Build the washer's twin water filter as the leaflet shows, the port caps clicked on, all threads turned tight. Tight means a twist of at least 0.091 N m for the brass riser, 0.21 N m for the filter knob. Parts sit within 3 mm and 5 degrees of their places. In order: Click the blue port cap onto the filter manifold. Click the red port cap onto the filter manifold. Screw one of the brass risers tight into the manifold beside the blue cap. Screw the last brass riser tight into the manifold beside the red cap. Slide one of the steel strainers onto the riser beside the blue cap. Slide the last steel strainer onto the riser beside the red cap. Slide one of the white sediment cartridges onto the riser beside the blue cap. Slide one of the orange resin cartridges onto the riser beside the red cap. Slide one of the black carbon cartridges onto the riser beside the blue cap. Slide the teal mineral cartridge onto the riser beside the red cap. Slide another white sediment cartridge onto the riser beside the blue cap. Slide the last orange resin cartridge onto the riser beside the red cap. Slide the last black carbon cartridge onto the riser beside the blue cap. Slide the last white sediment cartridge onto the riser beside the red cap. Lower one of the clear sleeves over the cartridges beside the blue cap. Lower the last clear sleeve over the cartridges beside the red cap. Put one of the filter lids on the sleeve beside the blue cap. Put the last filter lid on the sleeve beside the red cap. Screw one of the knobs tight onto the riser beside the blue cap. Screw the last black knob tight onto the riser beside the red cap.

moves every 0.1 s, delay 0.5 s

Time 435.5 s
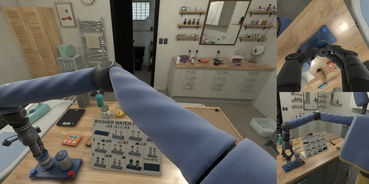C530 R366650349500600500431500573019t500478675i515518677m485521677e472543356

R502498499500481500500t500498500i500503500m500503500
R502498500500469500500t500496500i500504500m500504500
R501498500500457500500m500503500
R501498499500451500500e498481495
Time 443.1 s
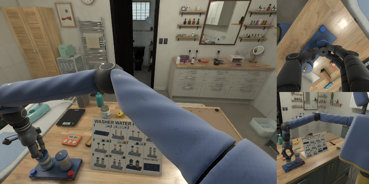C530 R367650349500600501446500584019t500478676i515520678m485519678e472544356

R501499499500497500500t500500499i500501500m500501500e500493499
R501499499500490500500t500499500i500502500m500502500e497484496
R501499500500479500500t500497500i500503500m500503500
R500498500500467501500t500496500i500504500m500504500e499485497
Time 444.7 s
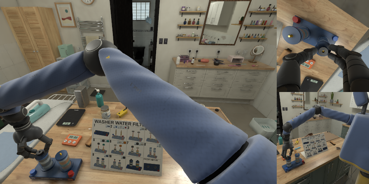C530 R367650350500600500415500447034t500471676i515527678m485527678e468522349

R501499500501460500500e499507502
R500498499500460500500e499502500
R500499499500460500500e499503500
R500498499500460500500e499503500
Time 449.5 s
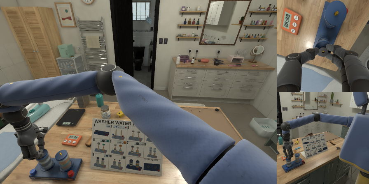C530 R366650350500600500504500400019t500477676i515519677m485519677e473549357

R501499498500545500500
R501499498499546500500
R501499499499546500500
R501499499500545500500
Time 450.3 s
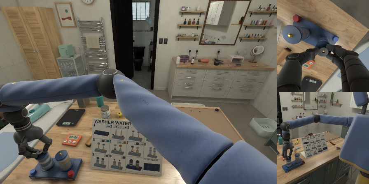C530 R367650350500600500402500480019t500478676i515520677m485520677e473552357

R500499499500541500500e499486499
R501499500500534501500e499477498
R501499500500523501500e499480498
hold
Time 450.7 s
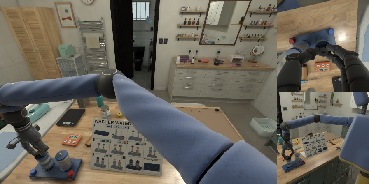C530 R367650349500600500412500547019t500478676i515520677m485520677e472551357

R501499500500502500500
hold
hold
R501499500500498501500t500505499i500496499m500496499
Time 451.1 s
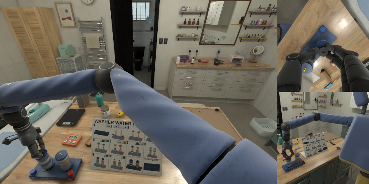C530 R366650349500600500447500585019t500478676i515520677m485520677e472543356

R501499500500497500500t500499500i500501500m500501500e500493499
R501499500500490500500t500498500i500502500m500502500e497483496
R501499500501479500500t500497500i500503500m500503500
R501499500501467501500t500497500i500504500m500504500e497485496
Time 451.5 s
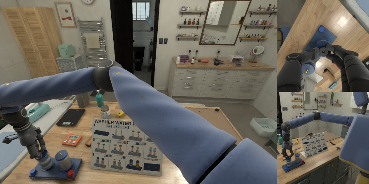C530 R366650349500600500448500586019t500478676i515519677m485520677e472543355

R501498499500457501500t500495500i500506500m500506500
R501498499500454500500t500495500i500506501m500506501
R501498499500457500500t500497500i500504500e495483493
R501498499500458500500i500502500e497488495
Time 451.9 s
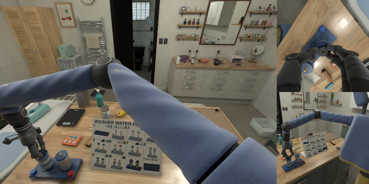C530 R367651350500600500435500576024t500475676i515522678m485521678e471538354

R500498499500455500500
R500498500500452500500
R501498500501451500500
R500498499500450501500e493480489
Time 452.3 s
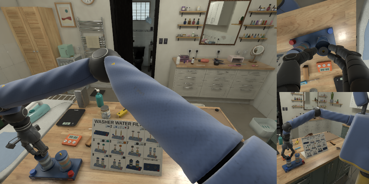C530 R367650350500600500402500520035t500470676i515528678m485527678e470529352

R500498499500450501500
R501498499500451500500
R500499499500455500500e497494495
R500498500500458501500e498502500
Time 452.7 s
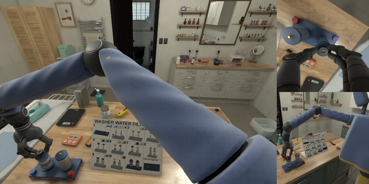C530 R367650350500600500413501451036t500470676i515528678m485528678e468522349

R501499500501460500500e500506502
R501499499501461500500e500504501
R500499498500460500500e500504501
R500498499500460500500e499505501
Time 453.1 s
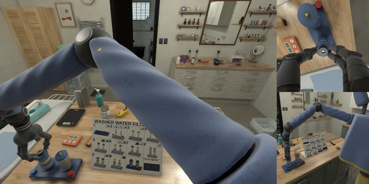C530 R366650350500600500469500405036t500470676i515528678m485528678e466515345

R500499499500460500500e499503500
R500498499500460500500e500504501
R500498499501460500500e499503500
R501499499501460501500e499504501
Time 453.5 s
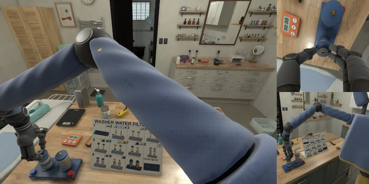C530 R366650350500600500530500405036t500470676i515528678m485528678e466516345

R501499498500461500500e500504501
R501499498500461500500e499504501
R500498499500460500500e499500499
R501498499500460500500e499500499
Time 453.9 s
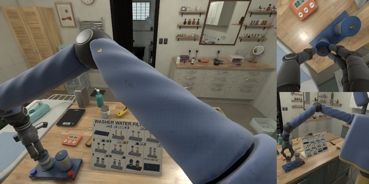C530 R366650350500600500580500440036t500470676i515528678m485528678e466516345

R501499499500460500500e500504501
R501499499500460501500e500503501
R501499499501461501500m500499500e500505502
R501498498501464500500t500505500i500495500m500495500e502510505
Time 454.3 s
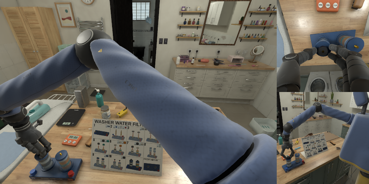C530 R366650350500600500600500496036t500470676i515528678m485528678e466516345

R501498498500469500500
R501499499500479500500t500505500m500494500
R501499499500491500500t500505500i500495500m500494500
Rt500499500i500495500m500494500
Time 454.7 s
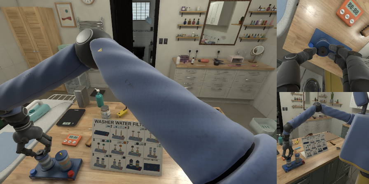C530 R366650350500600500584500554036t500470676i515528678m485528678e467516346

R501499500t500499500m500499500
R501500500i500495500
Ri500495500
Rt500502500i500499500m500498500
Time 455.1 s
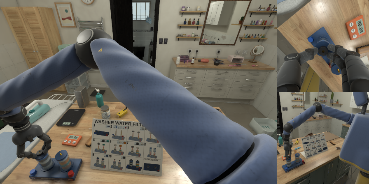C530 R366650349500600500562500578025t500475677i515523678m485522678e466516345

Rt500512496i500493497m500490497
R500499498500508500500t500522492i500486494m500483494
R500499499500519500500t500527489i500481492m500480492
R500499499500532500500t500525489
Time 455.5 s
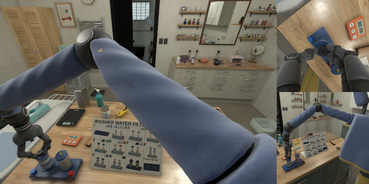C530 R366650350500600500562500578024t500473677i515519678m485520678e466516345

R501499499500544500500t500525489i500481492m500479491
R501499500500551500500
R501499500500552500500
R501499500500552500500m500480492
R501499500500552500500e504520507
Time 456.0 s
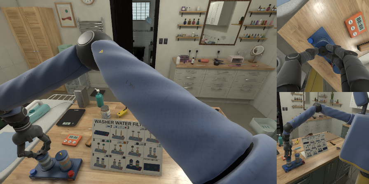C530 R366650350500600500577500564019t500477676i515518678m485518678e467520347

R502499500500551500500
R502499500500550500500
R502499500500550500500
R502499500500549500500
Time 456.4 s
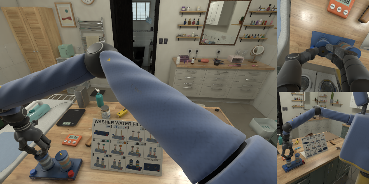C530 R366650350500600500600500493018t500477676i515518677m485518678e470530352

R502499500500549500500
R502499500500550499500
R502499500500550499500
R502499500500549500500e502514502
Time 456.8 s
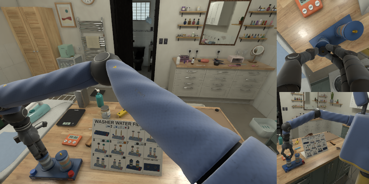C530 R366650350500600500566500425018t500477676i515517677m485518678e472539355

R503499499500549500500
R503499499500548500500
R502499499500548500500
R502499499500548500500
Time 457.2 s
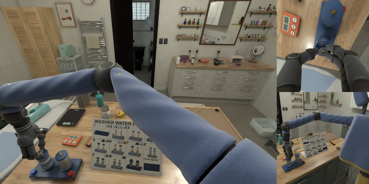C530 R366650350500600500496500400018t500477676i515518677m485518678e472547356

R502499499500547499500e497492499
R502499499499547499500e498491499
R502499499500547500500
R502499499500548500500e500501500
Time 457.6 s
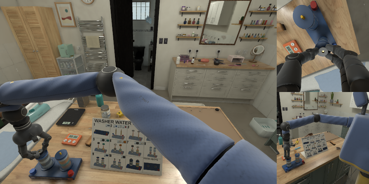C530 R367649350500600500430500429018t500477676i515518678m485518678e473551357

R502499499499548500500
R501499499499544499500e497495498
R501499499500536499500e496478496
R501499499500525500500e496478496
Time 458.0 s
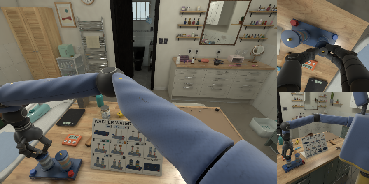C530 R367650350500600500400500493018t500478676i515518678m485518678e473551357

R502499500500512500500
hold
hold
R502499500499499500500t500518493i500485494m500483494e499496499
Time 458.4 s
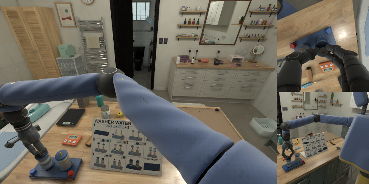C530 R366651349500600500418500557017t500478676i515517677m485518678e472546356

R502499500500496500500t500507498i500494498m500493498e498492498
R502499500500487500500t500499500i500501500m500501500e499490498
R503499500500476500500t500498500i500502500m500502500
R502499500500463500500t500497500i500503500m500503500
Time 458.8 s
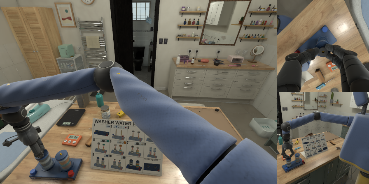C530 R366650349500600501428500570017t500478676i515517677m485518678e472543356

R502499500500454500500t500497500i500502500m500504500e496484495
R501499499500451500500t500494500i500507500m500509500
R501499498500450500500t500496500i500507499m500508500
R501499498500450500500t500498500i500507499m500505500e495480492
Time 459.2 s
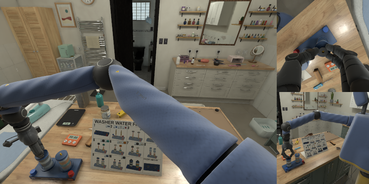C530 R367650350500600500419500559020t500476676i515519678m485519678e472539355

R500499499500450500500i500503500
R500498500501450500500i500500501
R500498500501450500500e494480489
R500499499500451500500i500498500
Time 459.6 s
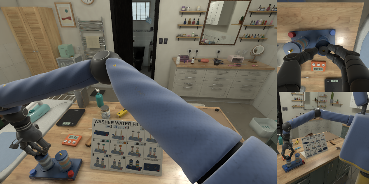C530 R367650350500600500400500495032t500471676i515526678m485526678e471531353

R500499498500452500500t500503500i500496500m500496500
R501499499500460500500t500504500i500495500m500495500e497493495
R501499500500471500500t500504500i500495500e502505503
R500499500500484501500t500504500i500495500m500495500
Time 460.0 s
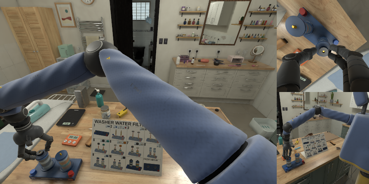C530 R367650350500600500432501427037t500470676i515530678m485528678e468521348

R501499500t500504500i500495500m500495500
R501499499t500504500i500495500m500495500e500508503
Rt500504500i500495500m500501500e501512505
R501500499t500499500i500495500m500501500
